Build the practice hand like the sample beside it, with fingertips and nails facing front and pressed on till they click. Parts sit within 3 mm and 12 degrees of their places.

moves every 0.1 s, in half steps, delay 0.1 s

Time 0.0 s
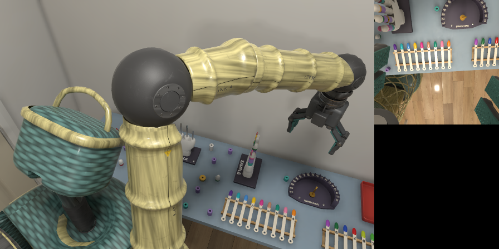C547 R591661387500600499577500436112e489570334

hold
R500496500
R500486500e500486500
R500470500e500470500
R497456500e500458500
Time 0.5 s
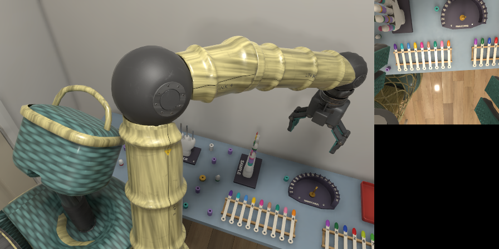C547 R591659387500600499577500436112e489569334

R497448500e498456499
R500450500e498456499
R500454500e501458498
R500456500e501458498
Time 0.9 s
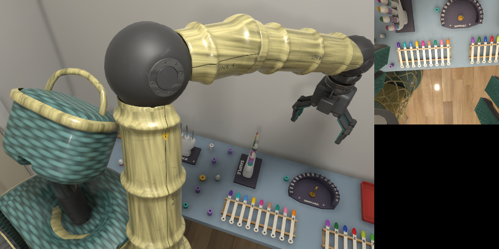C547 R591648387500600499577500436112e489559334

R500458500e500458500
R500460500e500458500
R500458500e500458500
R500458500e500458500
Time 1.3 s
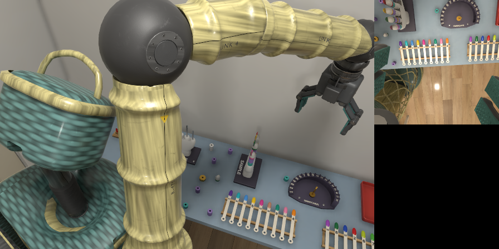C547 R591639387500600499577500436112e489550334

R499460502e500458500
R499460502e500458500
R500464500e500460503
R498476499e502464504
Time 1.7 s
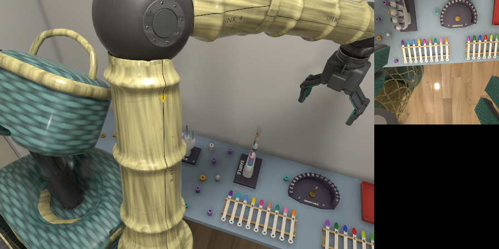C547 R591630388500600499577500436112e489541334

R498490499
hold
hold
hold
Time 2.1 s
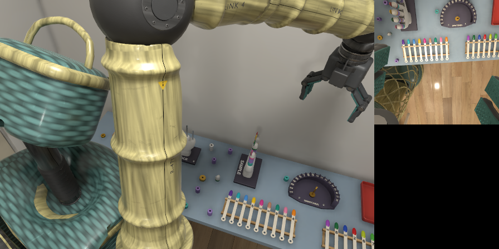C547 R591629387500600499577500436112e489537334

hold
R499498502 B500500501
B496500507
B489500518
B482499532
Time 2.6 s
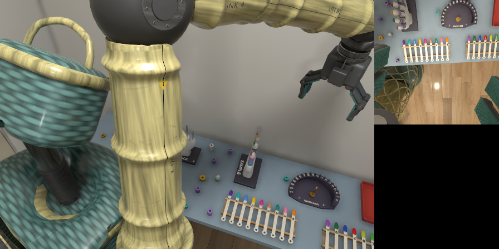C547 R590629389499600499578500437112e489537334

B476499545
R495496504 B470498555
B464498564
B460498569
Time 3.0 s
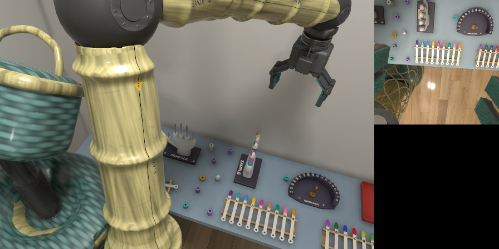C547 R570628401499600499586500449112e480537332

R497498498 B457497574
B457497577
B458497575
B459497571
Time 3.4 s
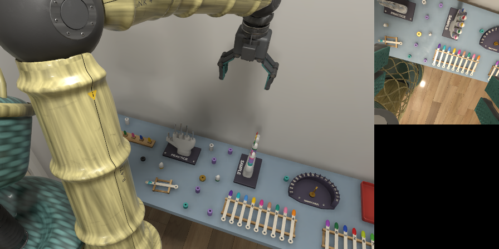C547 R537628413500600499595500469112e465537327

B463498565
B468498556
R503500500 B473498547
B479499536
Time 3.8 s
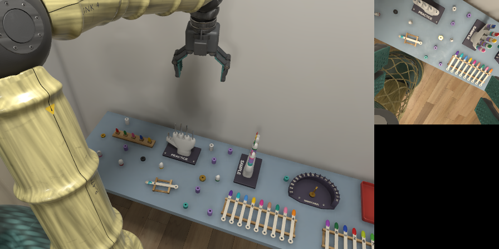C547 R509628418500600499599500488112e453537319

R503500500 B487499522
hold
R504502501
hold
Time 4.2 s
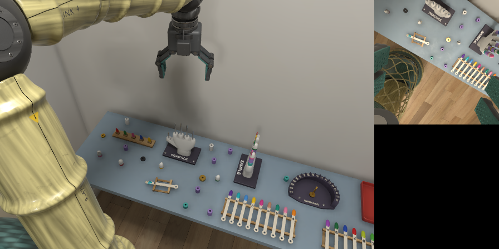C547 R501628417500600499600500493112e449537315

R500500500
hold
hold
hold
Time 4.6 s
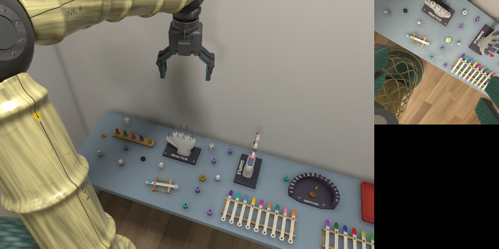C547 R501628418500600499600500493112e449537315

hold
hold
R516508512500484500500
R539522529500468500460
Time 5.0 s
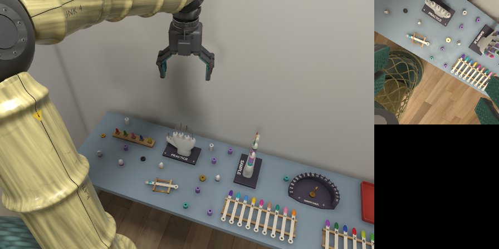C547 R501628418500600499600500494112e449537315

R561546543500452500460
R573568549500442500460
R573582549500438500460
R569590549503440500460e611522562
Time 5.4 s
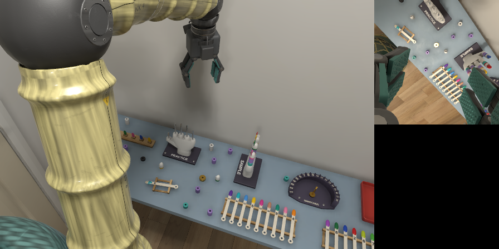C547 R514640427500600499595501531071e468537323

R565598546503444500464
R561606545501446498500
R558612543501450498500
R553616537503456500500
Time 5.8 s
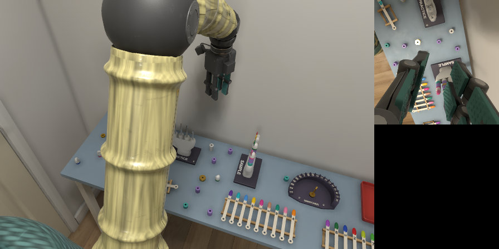C547 R528661437500600499575501567032e491543337

R546618532503460500500
R541620528503464500500e568558563
R535624526501468498500
R532626524501472498500
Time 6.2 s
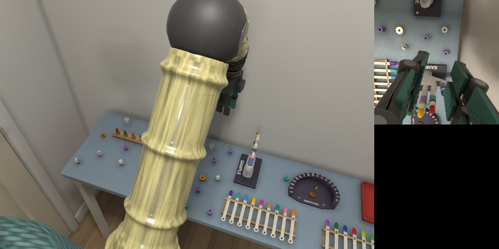C547 R538686444500600499553501585032e509555351

R527628520503476500500
R521630516503482500500
R516630512501486498500
R511628508501488498500
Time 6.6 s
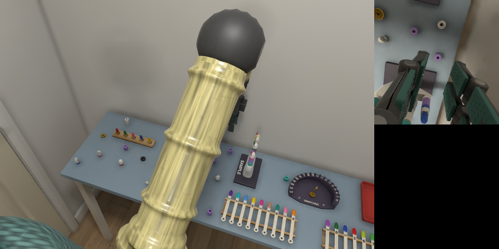C547 R544714448500600499538501592032e520570364

R506616505502492501500
R503598502502496501500
R502570501501498498500e502544534
R497546500e495528524
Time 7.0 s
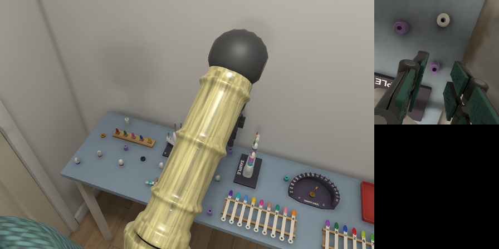C547 R545738449499600499533501594032e526585375

R496522499e498514513
R498506499e500504503
hold
hold
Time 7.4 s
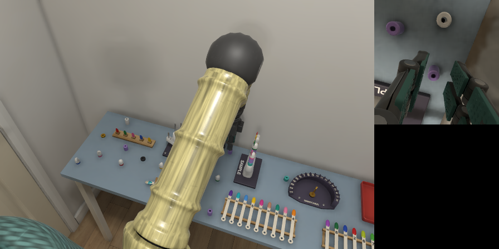C547 R545742449500600500533500594032e526589378

hold
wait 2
R498498499
hold
hold
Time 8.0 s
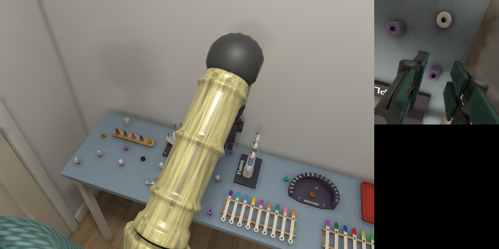C547 R545742449500600500533500594032e526589378

hold
Re511502496
Re534506485
Re551508478
Re559512474
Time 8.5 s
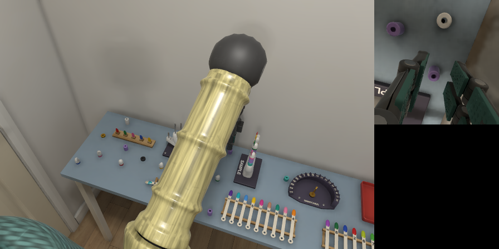C547 R545742449500600500533500594032e529589377

Re560516473
Re559520471
Re559522471
Re561524471
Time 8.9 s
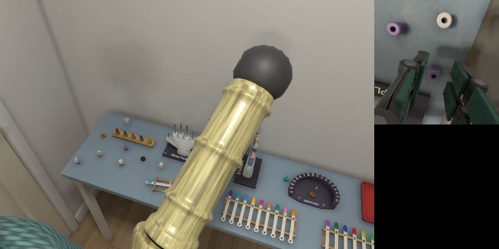C547 R545742449501600499533500594032e541593371

Re563528469
R498500499e563534469
Re564540468
Re561542468
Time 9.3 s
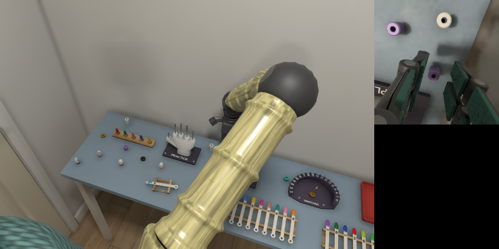C547 R545742449501600500533500595032e554599365

Re559546467
R498498499500500503500e559550467
Re558558469
Re553558469
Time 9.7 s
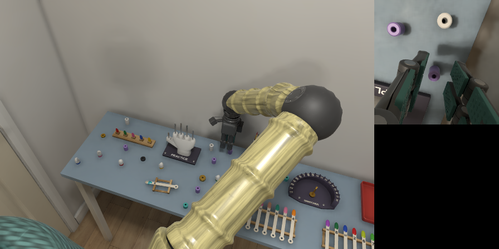C547 R545742449500600500533500595032e567608358

Re549560471
Re547566473
Re544564471
Re538566476
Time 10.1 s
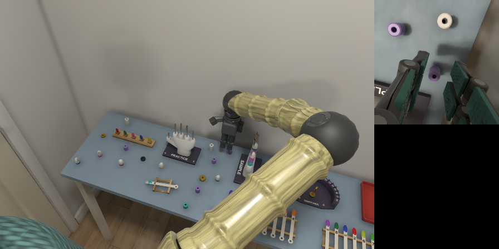C547 R545742449500600500533500595032e578621352

Re533566479
R500500500e527558480
Re516536489
hold
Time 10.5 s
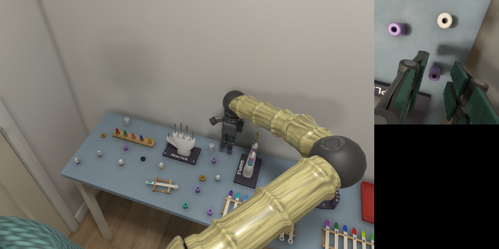C547 R545742449500600500533500594032e585634347

hold
hold
hold
R500514500501500498500
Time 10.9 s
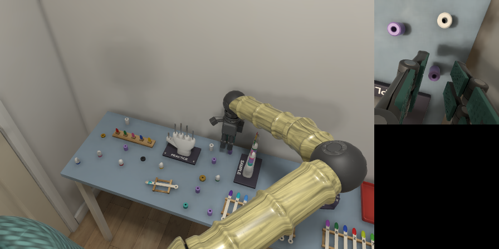C547 R545742449500600500533500594032e585636346

R502530501500502497500
R500538500500502497500
R500534500
R498526499
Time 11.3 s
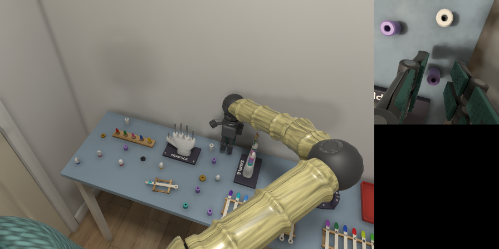C547 R545747449501600500534500594032e584637349

R498516499500500500482
R498508499e502512501
R498504499e504506495
Re501504498
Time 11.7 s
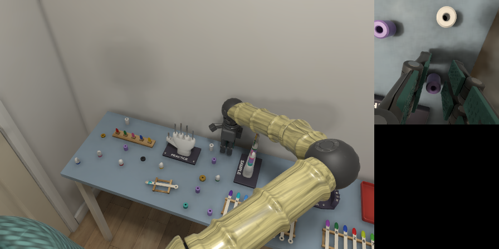C547 R545751449501600500533500594017e584639350

hold
R497502500500500500495
hold
hold
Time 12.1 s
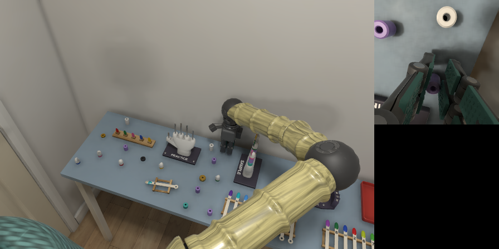C547 R545751449501600500534500594017e584639350

R500502500
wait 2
R498474499
R496442499
R487406500e507466478
R477388500e504460478
